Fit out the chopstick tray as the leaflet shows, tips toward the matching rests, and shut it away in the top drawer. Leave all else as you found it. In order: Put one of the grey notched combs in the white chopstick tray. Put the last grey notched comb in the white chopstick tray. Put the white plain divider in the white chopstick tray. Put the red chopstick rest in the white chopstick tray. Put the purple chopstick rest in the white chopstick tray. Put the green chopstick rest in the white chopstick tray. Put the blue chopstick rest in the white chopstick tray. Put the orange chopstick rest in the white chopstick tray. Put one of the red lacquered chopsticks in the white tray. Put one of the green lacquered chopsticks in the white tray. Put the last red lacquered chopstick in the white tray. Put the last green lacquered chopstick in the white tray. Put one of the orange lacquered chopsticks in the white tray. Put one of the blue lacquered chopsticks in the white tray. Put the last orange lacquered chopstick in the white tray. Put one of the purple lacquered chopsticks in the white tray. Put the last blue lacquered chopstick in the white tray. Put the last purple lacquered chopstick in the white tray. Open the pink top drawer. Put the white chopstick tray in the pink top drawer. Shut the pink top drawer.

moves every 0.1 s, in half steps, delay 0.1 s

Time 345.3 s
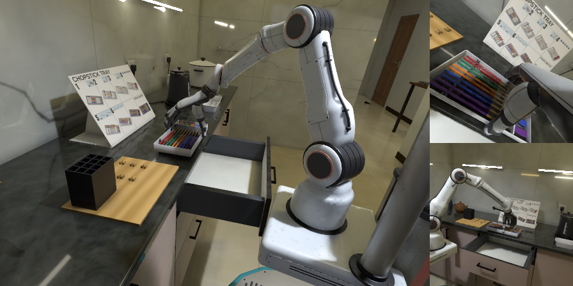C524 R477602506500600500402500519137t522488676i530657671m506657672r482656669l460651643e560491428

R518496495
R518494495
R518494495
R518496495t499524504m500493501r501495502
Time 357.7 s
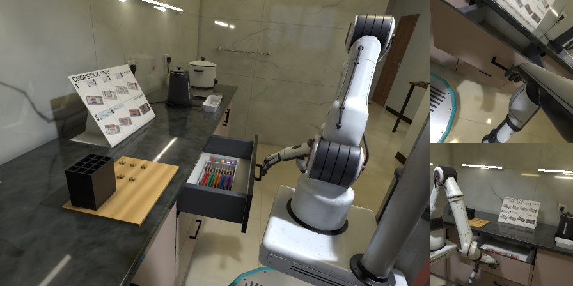C524 R590645486499600500408499539137t521467664i530666665m505664667r482668661l460664633e603491431

R398500517m501508497
R398500517
R398498517
R398498517
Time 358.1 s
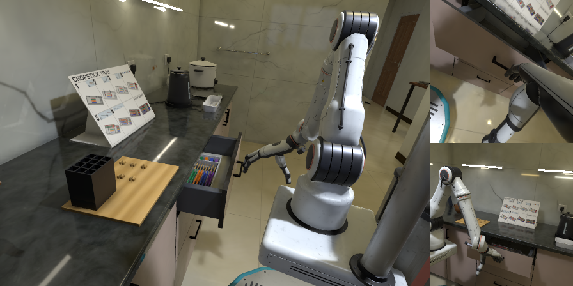C524 R571645490500600499408500539137t521467664i530666665m505667666r482668661l460664633e593490433

R398498517
R398498517
R401498516m502505499
R406498515m502504499
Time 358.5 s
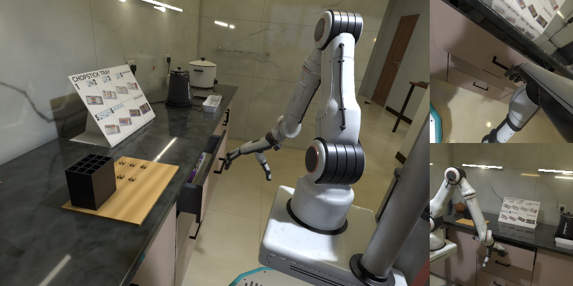C524 R547645494500600499408501539137t521467664i530666665m505668666r482668661l460664633e583491435

R415500514
R429500511502498501500m503503499
R441498509m503502499
R461498505m502501499
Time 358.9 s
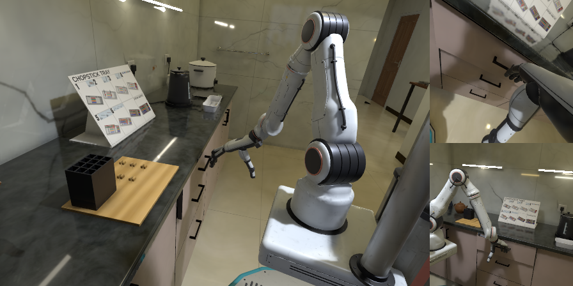C524 R530645497500600499408500540137t521466664i530666665m506670666r482668661l460664633e575492436

R482498502m502500500
hold
Rm500499501
Rm499498500
